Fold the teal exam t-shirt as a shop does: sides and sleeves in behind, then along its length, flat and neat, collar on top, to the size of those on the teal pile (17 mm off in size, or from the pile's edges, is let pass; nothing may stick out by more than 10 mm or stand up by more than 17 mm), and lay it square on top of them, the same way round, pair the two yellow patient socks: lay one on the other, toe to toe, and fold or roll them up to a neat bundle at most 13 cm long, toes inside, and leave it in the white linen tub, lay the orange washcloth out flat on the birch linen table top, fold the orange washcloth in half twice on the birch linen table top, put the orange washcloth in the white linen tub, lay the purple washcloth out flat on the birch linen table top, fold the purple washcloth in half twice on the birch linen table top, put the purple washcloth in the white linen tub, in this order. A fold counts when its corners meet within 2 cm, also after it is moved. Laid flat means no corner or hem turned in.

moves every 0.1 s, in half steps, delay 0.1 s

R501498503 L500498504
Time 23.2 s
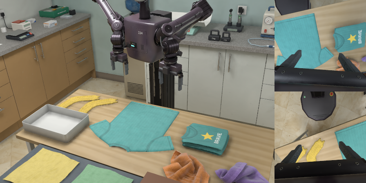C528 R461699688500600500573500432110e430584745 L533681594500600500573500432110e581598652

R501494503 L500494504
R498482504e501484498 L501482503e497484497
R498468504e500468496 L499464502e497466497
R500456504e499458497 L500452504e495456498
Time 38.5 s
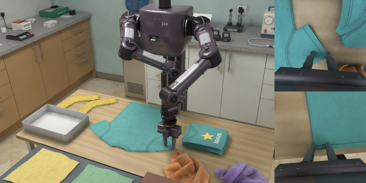C528 R544745632500600500411500546032e478644642 L528744552500600500585500447035e580638589

hold
R499502502 L498500504
R499504502 L501502503
hold
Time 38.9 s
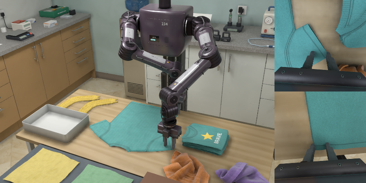C528 R544745632500600500411500546032e479645642 L528745552500600500585500447035e580638589

R499502502 L499500502
L499500502
L499500502
L501500503
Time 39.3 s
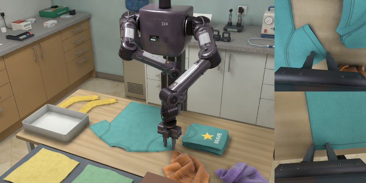C528 R544745632500600500411499546032e479645642 L528745551500600500585500447035e580639589

hold
hold
hold
L498502504
R499504502
L501502503
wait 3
L500504504
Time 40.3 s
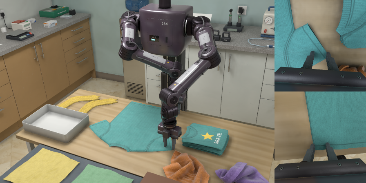C528 R544745632500600500411499546032e479645642 L528746552500600500585500447035e580639589

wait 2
R499504502498500499495 L501504503500500500495
hold
R499502502 L500502504
L500502504500500500504
R499504502501500498495 L501504503500500500504
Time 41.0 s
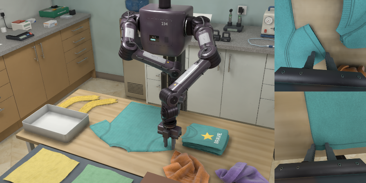C528 R544745632499600500411500546027e479645642 L528746552500600500585500447030e580639589

L501504503500500500504
R499504502498500499495 L500502504500500500504
L498504504500500500504
R499504502500500500495 L501504503500500500504
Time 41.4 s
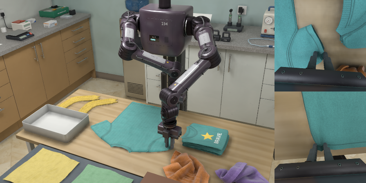C528 R544745632500600500411500546017e479645642 L528746552500600500585500447018e580639589

L501504503498500499504
R502504501498500499496 L500504504500500500504
L500504504500500500504
R499504502500500500497 L501504503500500500504
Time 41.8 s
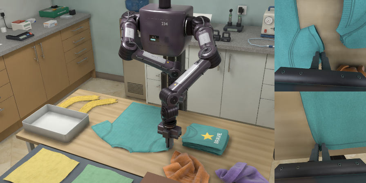C528 R544745632500600500411500546008e479645642 L528746551500600500585500447007e580639589

L501504503500500500504
L501504503500500500504
hold
R499504502499500497497
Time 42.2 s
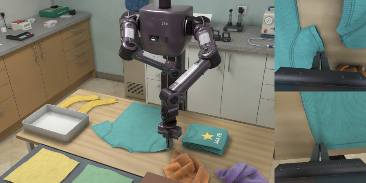C528 R544745632499600500411499546004e479645642 L528746551500600500585500447003e580639589

hold
hold
R499504502500500500504
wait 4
R499504502500500500504
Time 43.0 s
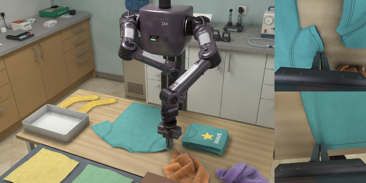C528 R544745632500600500411500546004e478645642 L528746551500600500585500447003e580639589

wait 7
R499500502498500499500 L498492504498500499500
R499494502497500497500 L498480505496500498500
R499492502498500495500 L496470505496500500500
R496490505498500495500 L493466506496498500500
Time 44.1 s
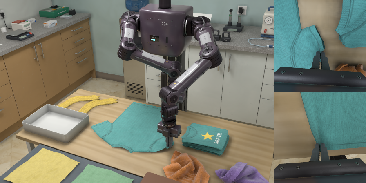C528 R544745632502600499411502546004e477645642 L528743552500600499585499447003e581638589

R496488505496500494500 L492464508496498500500
R496488505496500494500 L489464510
R496488505498500495500 L487464510496498500500
R494486504498500495500 L484464511496498500500
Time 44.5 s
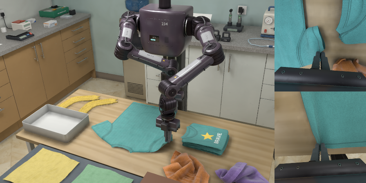C528 R543742633506600497411507546004e473644642 L526736553500600496585498448003e584634588

R493486506496500494500 L479464513496498500500
R492488508496500494500 L476466516496498500500
R491490507496500494500 L470468518496498500500
R491488507496500494500 L468466519496498500500
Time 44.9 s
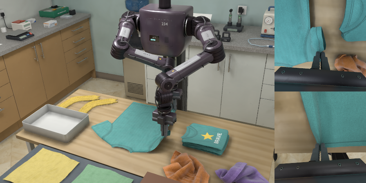C528 R542740633511599494412512546004e468643643 L521728555499600492586497449003e584631588

R491488507496500494500 L468470519494498499500
R488490508496500494500 L467474521494498499500e472486499
R488492508497500492500 L463476521496498500500
R490492509497500492500 L460476522496498500500
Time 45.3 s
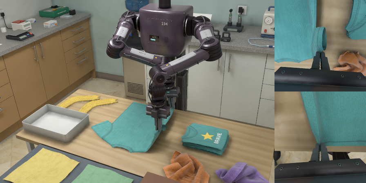C528 R540737635515598491413517545004e462642644 L514722559499599488587495451003e581629588

R487492510496500494500 L459482524496498500500
R487492510496500494500 L459486524496498500500
R487496510497500492500 L459490524496498500500
R488496508497500492500 L459494524496498500500
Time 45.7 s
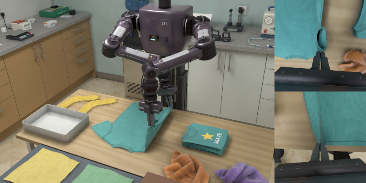C528 R537736636520597489414523545004e455641646 L504719563499599485588493452003e574627588

R488496508496500494500 L461496524496498500500
R488498508498500495500 L461496524493498501500
R490498509498500495500 L463498521
R490498509496500494500 L464502522496498500500
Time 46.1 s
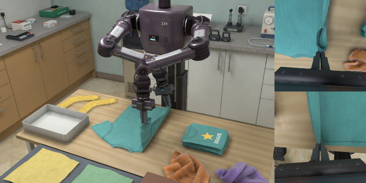C528 R534736637525596487415528544004e449641649 L496718568499598481588492454003e567628589

R491500507496500494500 L468504519496498500500e458500510
R491502507498500495500 L469508517496498500500
R491502507498500495500 L471508516
R493500506498500495500 L478510516497498501500
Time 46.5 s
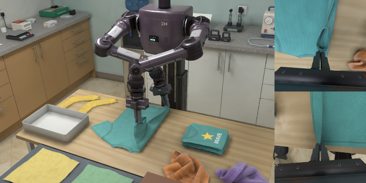C528 R532736638529595485416532544004e444641652 L488720572499598478589491456003e559628591

R496500505 L487506510
hold
hold
hold
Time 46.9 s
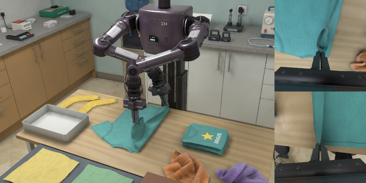C528 R531736639530594484417534543004e441642653 L486721573499597477589491456003e556630593

hold
hold
R502500501 L502498501
hold
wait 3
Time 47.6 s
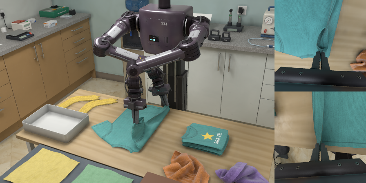C528 R532736639530594484417534543004e441642653 L486721573499597477589491456003e556630592

hold
R499500502498500499500 L495500507498500499500
R497500503 L490502509
R495500507497500497500 L484504511496498500500
R495500507498500495500 L480508511
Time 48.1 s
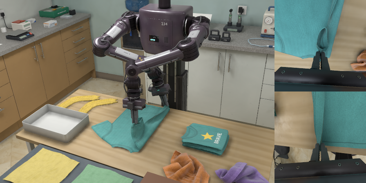C528 R531736639531594483417535543004e441642654 L484721574499597477590490457003e555630593

R495502507498500495500 L477512514496498500500
R493502506496500494500 L477514514
R493504506496500494500 L478518515496498500500
R494506504496500494500 L479524513496498500500
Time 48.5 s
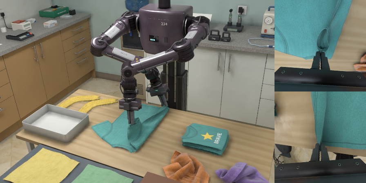C528 R529737640535592481419539542004e437642657 L479724576500597474590489458003e549632596

R496506505496500494500 L482528512495498502500
R496508505498500495500 L484528512495498502500
R497510503498498495500 L484528511496498500500
R497508503496500494500 L487530510496498500500
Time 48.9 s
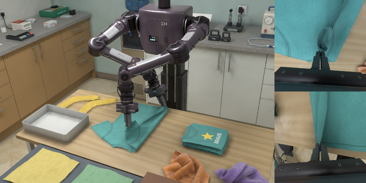C528 R528739641538590480420543541004e433644660 L475731579500596470591488460003e544636599

R498508504496500494500 L491530505496498500500
R498508504498500495500 L496528505496498500500
R500508500497500497500 L498526505
R502508501497500497500 L498524504497498501500
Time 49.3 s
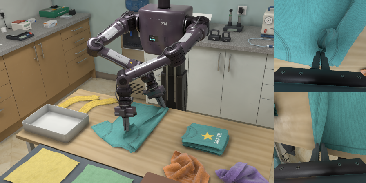C528 R527741641542588478422548540004e431645663 L472738580500595468592487462003e540640603

R502506501497500497500 L499520502497498501500
R501504503499500497500 L501514503
L504508502498500499500
hold
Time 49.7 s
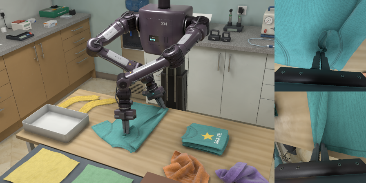C528 R527742641544587477423550540004e430646665 L472742580500594466592486463003e539643605

hold
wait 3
R504500500
L504498500
Le497496501
